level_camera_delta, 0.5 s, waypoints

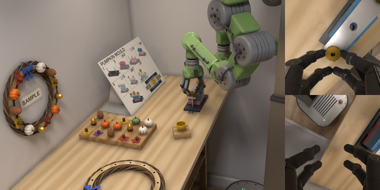R 335 713 1552, 0 100 0, -100 0 -10, 46, tips 18 -31 147, 18 31 147, -18 31 146, -18 -31 147. L 172 723 1439, 0 100 0, 97 0 23, 26, tips 19 21 146, 18 -21 146, -18 -7 142, -18 8 142. Base. Camera 818, -4 44 90, 100 9 0

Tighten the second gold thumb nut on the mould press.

R500500500500500500501t500500500i500500500m500500500r500500500 L505500502500466500512t500505500i500495500m500483504r500516504 B500500500
